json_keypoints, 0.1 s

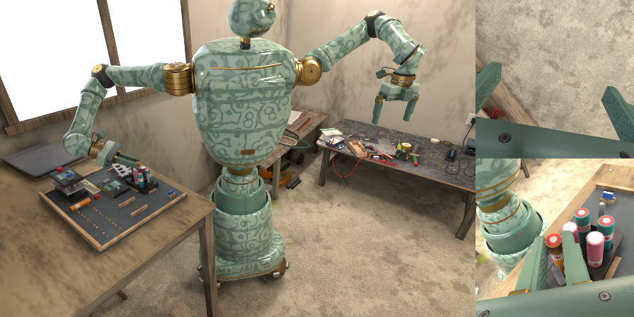R 175 -428 89, 14 90 -41, 99 -15 0, 17. L 341 456 252, 0 0 -100, 0 100 0, 110. Base. Camera 1129 -240 629, -85 17 -50, 20 98 0
{"right": {"points": [158.6, -535.5, 138.5, 156.9, -424.8, 88.8, 193.2, -430.4, 88.6]}, "left": {"points": [341.5, 455.6, 372.0, 341.5, 520.6, 252.0, 341.4, 390.6, 252.0]}, "base": [0.0, 0.0, 0.000]}

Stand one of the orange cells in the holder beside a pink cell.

{"right": {"points": [158.9, -535.5, 130.2, 165.4, -426.1, 80.4, 185.2, -429.1, 80.3]}, "left": {"points": [341.7, 455.6, 371.9, 341.7, 520.7, 252.0, 341.6, 390.7, 251.9]}, "base": [0.0, 0.1, 0.000]}
